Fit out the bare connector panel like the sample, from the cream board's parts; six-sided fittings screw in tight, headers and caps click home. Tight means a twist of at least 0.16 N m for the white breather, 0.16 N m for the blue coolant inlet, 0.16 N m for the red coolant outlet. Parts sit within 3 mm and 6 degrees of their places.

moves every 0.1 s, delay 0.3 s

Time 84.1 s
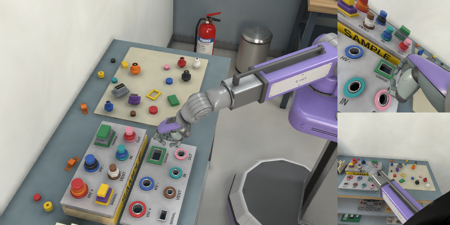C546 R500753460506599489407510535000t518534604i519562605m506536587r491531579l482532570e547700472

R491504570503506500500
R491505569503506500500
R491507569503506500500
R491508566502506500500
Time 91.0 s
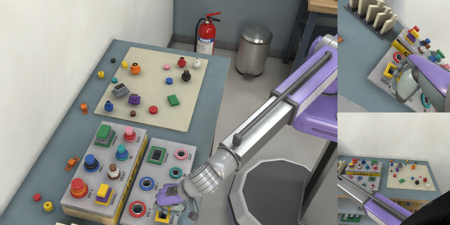C546 R503760390507600498403508524000t518538604i520555603m507533576r492529569l483531561e545706406

R500501501496503501500
R500503501494504502500
R500504501493505502500
R501503501495504502500
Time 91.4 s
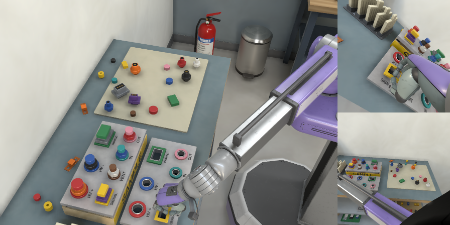C546 R502760390507600497404507525000t518538604i520555603m507533575r492529568l483531561e545706406

R501502501497502501500
R501502501
R500502501
R500502500
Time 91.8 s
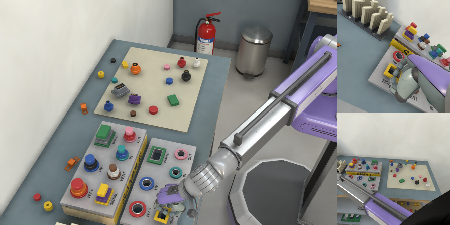C546 R502762390504599489405507530000t518538604i520555603m507533575r492529568l483531561e546708409

R500503500
hold
R501501501
hold
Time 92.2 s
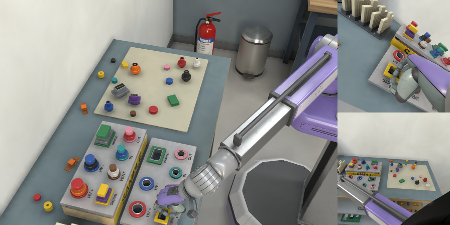C546 R502763390504599488405507530000t518538604i520555603m507533575r492529568l483531561e546709409

hold
hold
R500498501t500502499i500499500r500500499
R500497501t500499500i500499500r500500501
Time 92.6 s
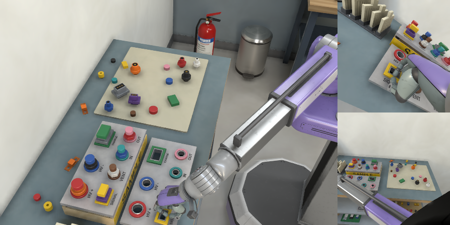C546 R502764390504599488405507530000t518538604i520555603m507533575r492529568l483531561e546710409

Ri500501500r499500500
Rt500499500r500500499
Rt500498500i500503500m500500501r500500501l500500501
Rt500495500i499506501m500500505r500501503l500500502
Rt500496500m500502507r499502506
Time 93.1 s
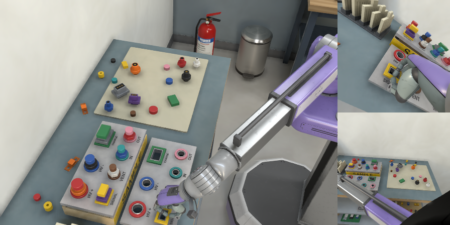C546 R502763390504599488405507530000t518538604i520555603m507533575r492529569l483531561e546710409

Rt499498500m500503508r499502506l500500505
R501496501m499503506r500501505l500502507
R501491501l500502507
R500486501m500501502r500500502l500501502
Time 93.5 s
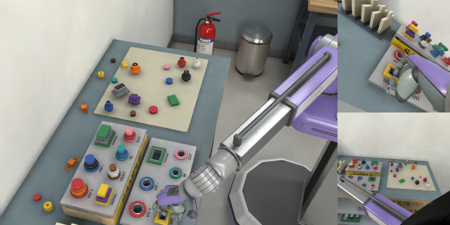C546 R502763390504599488405507530000t518534604i519561604m507534581r491530573l482531563e546710409

R500483501l500500502
R501484501m500500501
R501486501
R500490500
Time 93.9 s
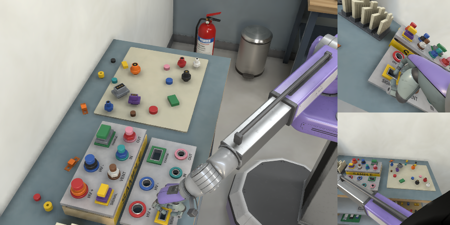C546 R502760390504599488405507530000t517534604i519562604m506536586r492531578l482532569e546707409

hold
hold
hold
Rt500499501i499501502
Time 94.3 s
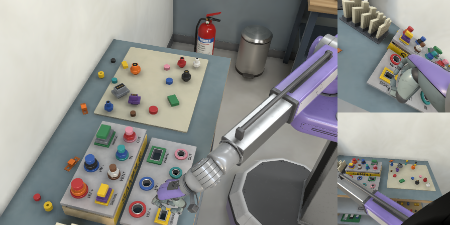C546 R502755390504599488405507530000t517534604i519562604m506536586r491531578l482532570e546702409

Rt501493507i498509509
Rt501481514i497524515
Rt500469516i498531512
Rt497465511i499531504
Rt497475504
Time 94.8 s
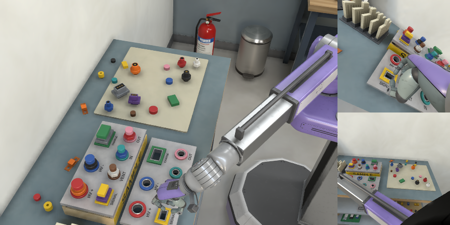C546 R502755390504599488405507530007t518530608i517568611m506536586r491531578l482532570e546702409

Rt498487500
hold
hold
R500492504
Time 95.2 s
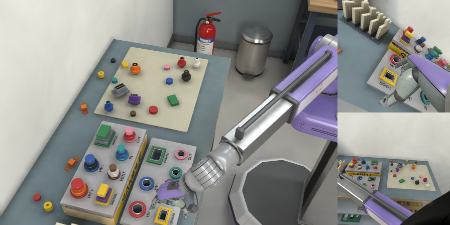C546 R502755390504599488405507530063t515492622i515603619m506536586r491531578l482532570e546702409

R499485509t500502500i500498501
R496478523501500500500t500506500i500495502
R493474538t500509500i500493502
R489475553t500510500i500491502
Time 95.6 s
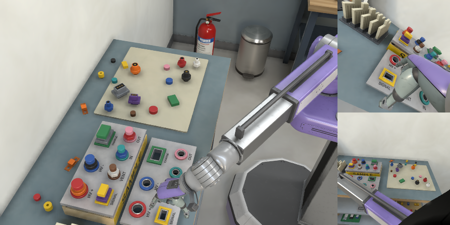C546 R502753391504599488405507530065t515490622i515604618m506536586r491531578l482532570e546701409

R488479562501500500500t500511500i500490502
R487484567502500501500t500511500
R486487568t500511500i500495501
R486489568t500508500i500494501
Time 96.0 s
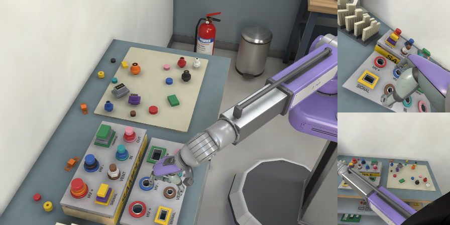C546 R498744407504599489405507530050t516501622i515594621m506536586r491531578l482532570e544694422

R486491569502500500500t500506500i500492501
R487493568502500501500t500504500i500490501
R486494569502500501500t500504500i500492500
R486495569502500501500t499504500
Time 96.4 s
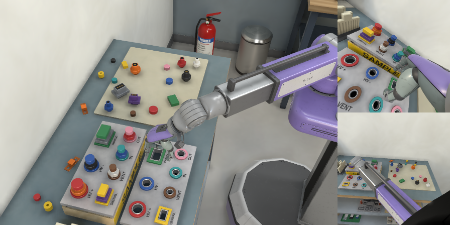C546 R492739435503599490405506530033t516513622i515586623m506536586r491531578l482532570e540689446

R486496569t499503500
R487497568502500501500t500499500i500499500
R487498568t500500499i499499500
R487499569502500501500t500498500
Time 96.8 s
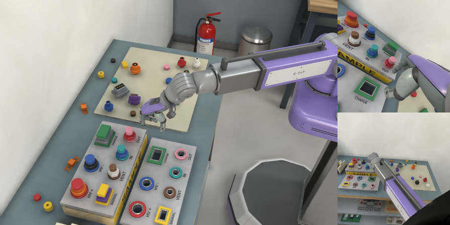C546 R486737464503600493405505530023t515518622i516576623m506536586r491531578l482532570e536687469

R487500568t500504499i500494500m500499498r500500497l500500499
R487500569502500501500t500501500i500500501m500500501r500500499l500501501
R486501569t500503500i500499500m500500501
R487502568502500501500t500500501i500502500m500501501
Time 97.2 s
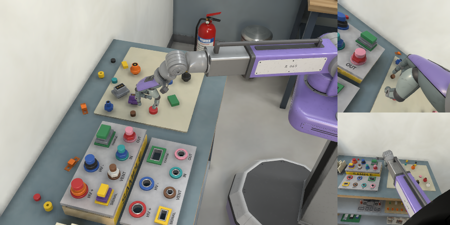C546 R479737496502600495405503530022t515518622i515574623m506536586r491531578l482532570e531687498

R487503567i500501500
R487504567502500501500
R487506568
R487508568502500501500
